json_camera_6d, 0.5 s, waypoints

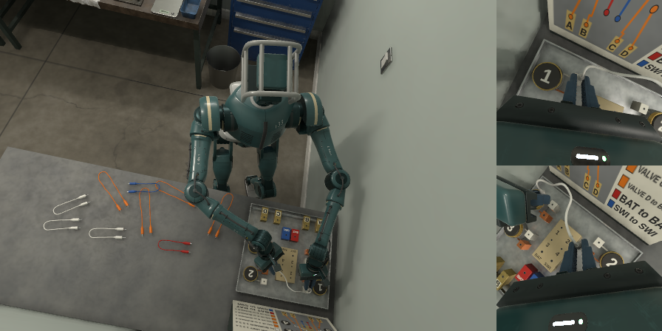R 107 428 1239, 28 74 61, -74 57 -35, 11. L 254 511 1276, -8 85 52, -99 -1 -13, 11. Base. Camera 2203, 12 -41 -91
{"right": {"position": [0.107, 0.428, 1.239], "rotation": [0.609, 0.357, -0.708, -0.743, 0.570, -0.352], "gripper": 0.011}, "left": {"position": [0.254, 0.511, 1.276], "rotation": [0.106, 0.528, -0.843, -0.991, -0.009, -0.130], "gripper": 0.011}, "base": [0.000, 0.000, 0.000]}

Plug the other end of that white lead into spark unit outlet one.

{"right": {"position": [0.110, 0.432, 1.244], "rotation": [0.605, 0.359, -0.710, -0.747, 0.565, -0.351], "gripper": 0.000}, "left": {"position": [0.254, 0.515, 1.282], "rotation": [0.098, 0.527, -0.844, -0.992, -0.019, -0.126], "gripper": 0.000}, "base": [0.000, 0.000, 0.000]}
